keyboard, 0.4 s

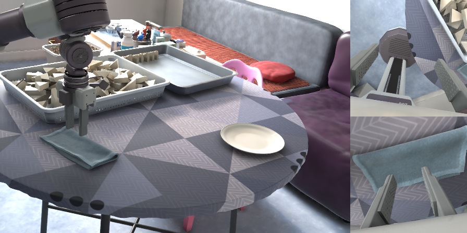R -224 542 992, 0 100 -1, 78 0 -62, 46. L -617 329 1218, 0 100 0, 98 0 -20, 104. Camera 1347, 4 43 90, 100 -10 0

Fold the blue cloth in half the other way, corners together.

R> a6 f41 s4
